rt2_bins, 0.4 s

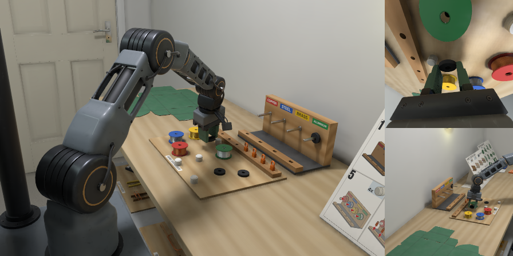R 527 338 851, 11 20 -97, -95 -26 -16, 32. Base. Camera -4 -639 1314, 40 84 -37, 90 -43 2

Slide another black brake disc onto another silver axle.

0 146 118 133 94 87 153 255 128 128 128
